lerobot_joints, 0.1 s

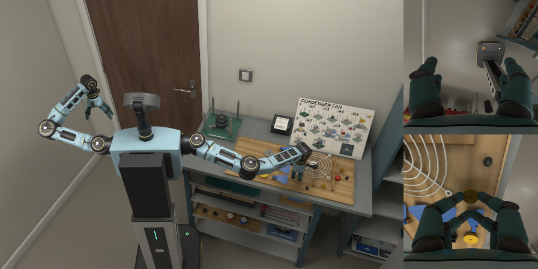R joints 109 124 -102 61 -98 85 -46, 91 -766 66, 9 -2 -100, -96 28 -9, 19, tips 18 -18 130, 19 18 131, -19 5 127, -19 -5 127. L joints 127 79 -91 120 -65 116 -43, 339 321 314, 0 0 -100, 0 -100 0, 112, tips 19 66 131, 19 -66 131, -19 -66 131, -19 66 131. Torso joints 727. Base. Camera -1043 -315 1457, 73 3 -69, 1 -100 -4
{"right_j1.pos": 109.5, "right_j2.pos": 123.5, "right_j3.pos": -101.5, "right_j4.pos": 60.6, "right_j5.pos": -97.9, "right_j6.pos": 85.4, "right_j7.pos": -45.5, "right_grip.pos": 17, "right_thumb_x.pos": 18.5, "right_thumb_y.pos": -17.7, "right_thumb_z.pos": 130.0, "right_index_x.pos": 18.6, "right_index_y.pos": 17.9, "right_index_z.pos": 130.6, "right_middle_x.pos": -18.6, "right_middle_y.pos": 5.4, "right_middle_z.pos": 126.6, "right_ring_x.pos": -18.6, "right_ring_y.pos": -5.3, "right_ring_z.pos": 126.8, "left_j1.pos": 126.6, "left_j2.pos": 79.1, "left_j3.pos": -91.5, "left_j4.pos": 120.1, "left_j5.pos": -65.1, "left_j6.pos": 115.6, "left_j7.pos": -43.4, "left_grip.pos": 100, "left_thumb_x.pos": 18.6, "left_thumb_y.pos": 66.1, "left_thumb_z.pos": 131.1, "left_index_x.pos": 18.6, "left_index_y.pos": -66.1, "left_index_z.pos": 131.0, "left_middle_x.pos": -18.6, "left_middle_y.pos": -66.1, "left_middle_z.pos": 131.0, "left_ring_x.pos": -18.6, "left_ring_y.pos": 66.1, "left_ring_z.pos": 131.0, "t1.pos": 726.9, "forward.pos": 0.0, "left.pos": 0.0, "turn_left.pos": 0.0}

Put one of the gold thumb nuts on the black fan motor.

{"right_j1.pos": 109.1, "right_j2.pos": 123.4, "right_j3.pos": -100.9, "right_j4.pos": 60.6, "right_j5.pos": -97.9, "right_j6.pos": 85.9, "right_j7.pos": -45.5, "right_grip.pos": 4, "right_thumb_x.pos": 18.5, "right_thumb_y.pos": -2.7, "right_thumb_z.pos": 124.0, "right_index_x.pos": 18.6, "right_index_y.pos": -8.5, "right_index_z.pos": 118.1, "right_middle_x.pos": -18.6, "right_middle_y.pos": -6.6, "right_middle_z.pos": 119.6, "right_ring_x.pos": -18.6, "right_ring_y.pos": 6.7, "right_ring_z.pos": 119.8, "left_j1.pos": 126.6, "left_j2.pos": 79.1, "left_j3.pos": -91.5, "left_j4.pos": 120.0, "left_j5.pos": -65.1, "left_j6.pos": 115.6, "left_j7.pos": -43.4, "left_grip.pos": 100, "left_thumb_x.pos": 18.6, "left_thumb_y.pos": 66.1, "left_thumb_z.pos": 131.0, "left_index_x.pos": 18.6, "left_index_y.pos": -66.1, "left_index_z.pos": 131.0, "left_middle_x.pos": -18.6, "left_middle_y.pos": -66.1, "left_middle_z.pos": 131.0, "left_ring_x.pos": -18.6, "left_ring_y.pos": 66.1, "left_ring_z.pos": 131.0, "t1.pos": 726.9, "forward.pos": 0.1, "left.pos": 0.0, "turn_left.pos": 0.0}
